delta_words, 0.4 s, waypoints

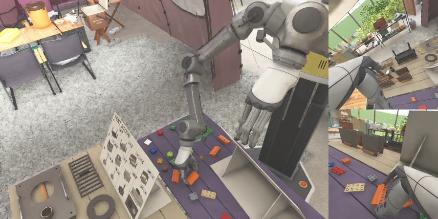R 52 1017 642, 32 90 -30, -68 0 -73, 39, tips 12 12 134, 17 86 135, 7 47 69, -11 45 61. L 186 433 414, 0 100 0, 68 0 73, 104, tips 9 10 133, 25 -112 135, 7 -113 135, -11 -113 131. Base. Camera 1057, -5 67 74, 100 7 0

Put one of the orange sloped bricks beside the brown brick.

R right 31 up 33 away 84 cw 8 close 15t501518498i501483498m500501499r500501499 L away 1 tipaway 0 B500500500
